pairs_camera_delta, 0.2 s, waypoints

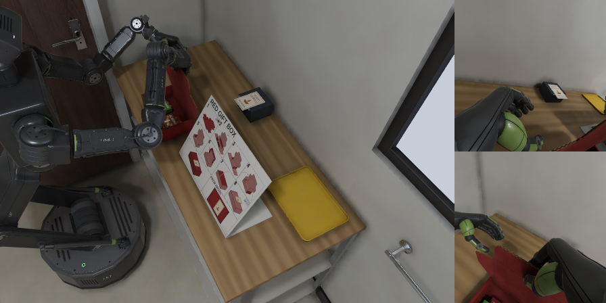R -200 -332 1452, -21 35 91, 81 -45 36, 0, tips 15 39 123, 18 52 126, 4 51 124, -12 49 122, -27 49 110. L -219 -410 1593, 38 92 -3, -89 35 -30, 48, tips 15 -15 124, 21 -78 126, 4 -79 125, -12 -79 122, -27 -81 109. Base. Camera 1188, 3 -61 -79

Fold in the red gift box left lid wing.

R: position x=+0 y=+0 z=+0 thumb thumb_x=+3 thumb_y=+26 thumb_z=-12 index index_x=+1 index_y=-17 index_z=-8 middle middle_x=+1 middle_y=-6 middle_z=-2 ring ring_x=+1 ring_y=-5 ring_z=-2 little little_x=+0 little_y=+0 little_z=+0 | L: position x=-2 y=+1 z=-1 grip=+1 thumb thumb_x=+0 thumb_y=+0 thumb_z=+0 index index_x=+0 index_y=+0 index_z=+0 middle middle_x=+0 middle_y=+0 middle_z=+0 ring ring_x=+0 ring_y=+0 ring_z=+0 little little_x=+0 little_y=+0 little_z=+0 | base forward=+0 left=+0 turn_left=+0.0
